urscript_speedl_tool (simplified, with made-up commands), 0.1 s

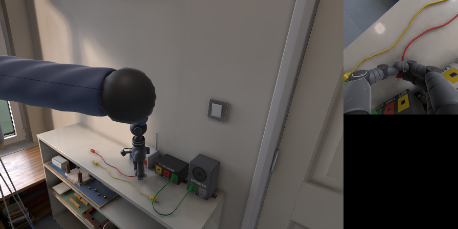R -123 626 820, 2 100 4, -25 -3 97, 0, tips 0 -16 160, 15 -5 155, -15 12 163. Camera 652, 2 34 94, 100 -6 0

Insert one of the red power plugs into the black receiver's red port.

speedl(in_tool([-0.001, -0.007, 0.057, 0.00, 0.00, -0.14]), a=5)
rq_move(255)
set_thumb([0.000, 0.000, 0.000])
set_index([0.000, 0.000, 0.000])
set_middle([0.000, 0.000, 0.000])
